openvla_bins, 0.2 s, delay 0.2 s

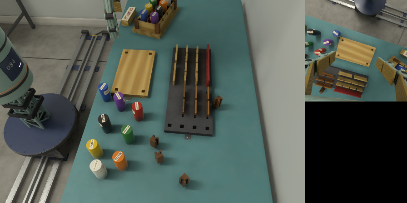R -132 -292 835, 4 57 82, -4 -82 57, 139. Camera 775, -5 -57 -82

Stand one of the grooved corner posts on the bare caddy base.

140 162 123 127 117 111 116
